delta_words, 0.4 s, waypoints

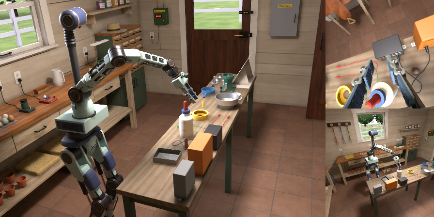R 151 744 1829, 56 83 -5, -40 21 -89, 32. Base. Camera 1078, -3 40 92, 100 7 0

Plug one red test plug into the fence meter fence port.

R right 0 B507544500
